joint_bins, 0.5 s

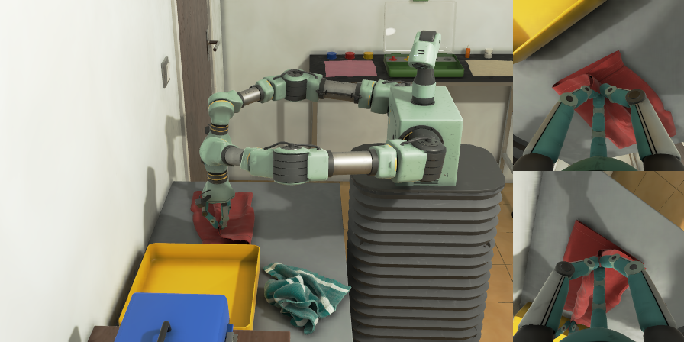R joints 96 16 -100 58 -115 95 13, 665 -130 895, 14 0 -99, -99 0 -14, 2, tips 0 -6 146, 8 6 146, -9 7 146. L joints 97 22 -106 68 -108 95 18, 612 153 866, 0 0 -100, 100 4 0, 0, tips 0 10 147, 3 -4 147, -7 -4 146. Torso joints 295. Base. Camera 342 1838 1891, 8 -89 -45, -100 -8 -2

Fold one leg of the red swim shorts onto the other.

113 114 131 91 126 107 117 64 128 128 128 128 128 128 128 128 128 119 116 126 96 132 127 108 71 128 128 128 128 128 128 128 128 128 128 128 128 128
